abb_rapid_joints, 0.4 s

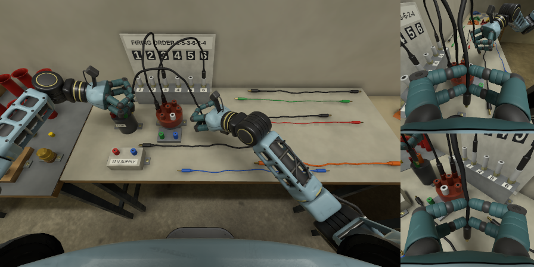R joints 13 22 -35 117 29 -50 89, 507 7 112, 62 63 -47, 71 -71 0, 1, tips 19 -7 110, 19 10 110, -19 9 110, -19 -8 110. L joints 32 54 -30 83 129 -73 9, 514 202 170, 12 -94 -31, -99 -13 0, 1, tips 19 9 109, 19 -8 109, -19 -9 109, -19 10 109. Torso joints 735. Base. Head 0 57. Camera 123 2 572, 54 0 -84, 0 -100 0
T_ROB_R: MoveAbsJ [12.5,22.3,-35.0,116.7,28.7,-49.9,88.8], vmax, fine, tool0;
T_ROB_R: g_MoveTo 0.8;
T_ROB_R: Set_thumb [18.6,-7.4,109.7];
T_ROB_R: Set_index [18.6,9.7,109.5];
T_ROB_R: Set_middle [-18.6,8.8,109.7];
T_ROB_R: Set_ring [-18.6,-8.3,109.9];
T_ROB_L: MoveAbsJ [32.0,53.6,-30.4,83.5,128.8,-72.9,9.2], vmax, fine, tool0;
T_ROB_L: g_MoveTo 0.7;
T_ROB_L: Set_thumb [18.6,8.9,108.8];
T_ROB_L: Set_index [18.6,-8.0,108.7];
T_ROB_L: Set_middle [-18.6,-8.5,108.7];
T_ROB_L: Set_ring [-18.6,9.7,108.5];
Set_torso [735.1];
Set_base [0.0,0.0,0.0];
Set_head [0.1,56.9];

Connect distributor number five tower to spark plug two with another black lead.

T_ROB_R: MoveAbsJ [24.9,28.6,-46.6,101.7,55.0,-19.4,72.2], vmax, fine, tool0;
T_ROB_R: g_MoveTo 0.0;
T_ROB_R: Set_thumb [18.6,3.2,100.8];
T_ROB_R: Set_index [18.6,-5.7,96.7];
T_ROB_R: Set_middle [-18.6,-6.6,96.9];
T_ROB_R: Set_ring [-18.6,6.9,97.0];
T_ROB_L: MoveAbsJ [39.3,44.5,-27.5,69.6,130.6,-67.1,9.2], vmax, fine, tool0;
T_ROB_L: g_MoveTo 0.1;
T_ROB_L: Set_thumb [18.6,0.0,102.0];
T_ROB_L: Set_index [18.6,4.9,97.8];
T_ROB_L: Set_middle [-18.6,4.3,97.8];
T_ROB_L: Set_ring [-18.6,-3.0,98.7];
Set_base [0.1,-0.2,0.0];
Set_head [0.0,56.9];
